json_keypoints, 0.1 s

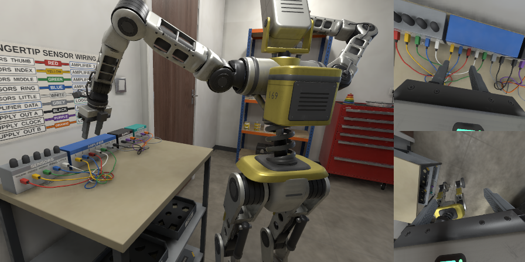R 290 -180 442, 0 0 -100, 0 -100 0, 110. L 220 681 153, 19 30 -94, 84 -55 0, 48. Base. Camera -596 425 388, 94 -20 -27, -20 -98 4
{"right": {"points": [290.1, -180.0, 561.8, 290.1, -114.8, 441.9, 290.0, -244.8, 441.7]}, "left": {"points": [197.2, 645.3, 265.6, 248.6, 662.4, 153.2, 191.8, 699.6, 153.4]}, "base": [0.0, 0.0, 0.000]}

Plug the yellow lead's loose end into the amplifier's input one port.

{"right": {"points": [290.3, -180.2, 562.0, 290.3, -114.9, 442.2, 290.2, -244.9, 441.9]}, "left": {"points": [210.1, 606.5, 299.0, 269.3, 620.2, 187.3, 199.0, 666.1, 187.2]}, "base": [0.1, 0.2, 0.000]}
